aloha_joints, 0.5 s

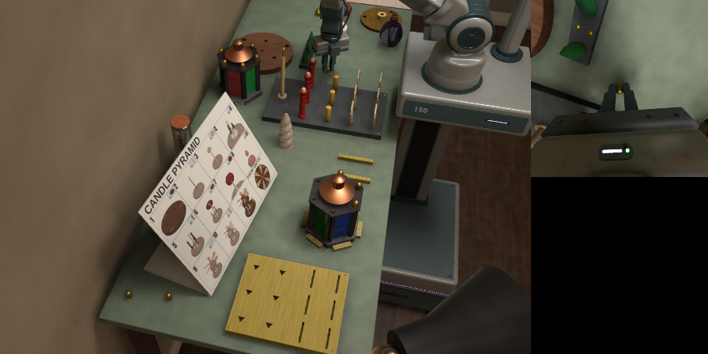R joints 82 56 -39 124 78 32 -32, -110 -359 31, 0 1 -100, -51 86 1, 13. Torso joints 610. Base. Camera 1329 -210 1145, -63 -16 -76, -24 97 0
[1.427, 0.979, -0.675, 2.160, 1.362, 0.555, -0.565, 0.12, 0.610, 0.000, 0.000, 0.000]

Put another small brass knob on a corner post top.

[1.236, 0.736, -0.878, 2.286, 1.075, 0.625, -0.443, 0.00, 0.609, 0.000, 0.000, 0.000]
